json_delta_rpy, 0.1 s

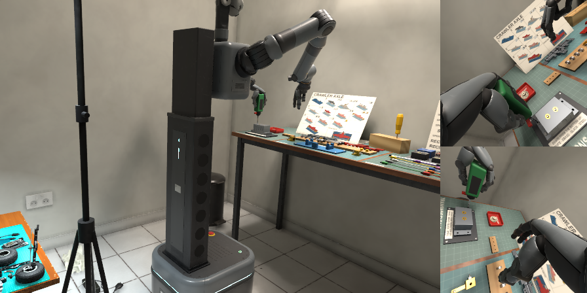R 581 -77 994, 0 0 -100, 72 69 0, 75, tips 17 1 124, 28 92 124, 6 92 125, -13 40 66. L 535 173 975, 6 -3 -100, -98 17 -6, 35, tips 18 -18 123, 26 -70 124, 6 -69 124, -16 -87 121. Base. Camera -980 -1181 1135, 65 73 -21, 75 -66 5

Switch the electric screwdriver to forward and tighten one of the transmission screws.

{"left": {"grip": 0.21}}
